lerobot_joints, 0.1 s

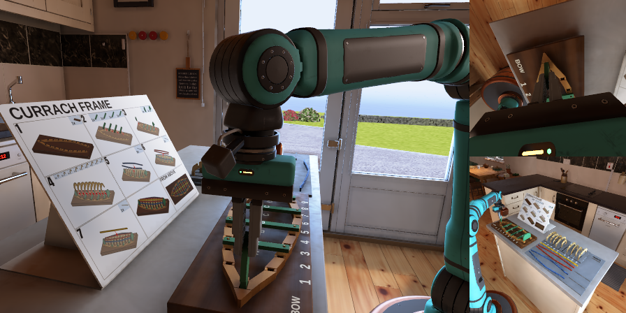R joints -39 11 86 0 83 132, 613 448 98, 0 0 -100, 100 -5 0, 7. Camera 573 828 309, 15 -96 -23, -99 -16 3
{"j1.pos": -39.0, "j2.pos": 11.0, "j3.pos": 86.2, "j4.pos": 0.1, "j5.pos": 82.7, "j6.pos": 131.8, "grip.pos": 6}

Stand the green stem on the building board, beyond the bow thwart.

{"j1.pos": -39.0, "j2.pos": 11.1, "j3.pos": 86.9, "j4.pos": 0.1, "j5.pos": 82.0, "j6.pos": 131.8, "grip.pos": 0}
